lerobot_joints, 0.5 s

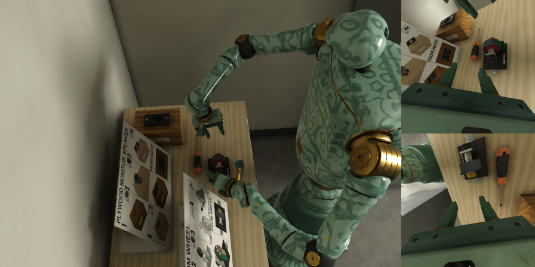R joints 70 26 -85 78 120 -110 -3, 441 -148 156, -30 0 -96, 96 1 -30, 50. L joints 31 37 -61 103 53 -34 135, 454 41 148, 47 -70 -55, -76 0 -65, 50. Torso joints 447. Base. Camera 477 757 1415, 1 -59 -81, -100 4 -5
{"right_j1.pos": 69.6, "right_j2.pos": 26.5, "right_j3.pos": -85.3, "right_j4.pos": 78.0, "right_j5.pos": 120.0, "right_j6.pos": -110.3, "right_j7.pos": -3.4, "right_grip.pos": 46, "left_j1.pos": 31.1, "left_j2.pos": 36.9, "left_j3.pos": -60.7, "left_j4.pos": 103.2, "left_j5.pos": 53.3, "left_j6.pos": -34.1, "left_j7.pos": 135.4, "left_grip.pos": 45, "t1.pos": 447.4, "forward.pos": 0.0, "left.pos": 0.0, "turn_left.pos": 0.0}

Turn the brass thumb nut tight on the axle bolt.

{"done": true}
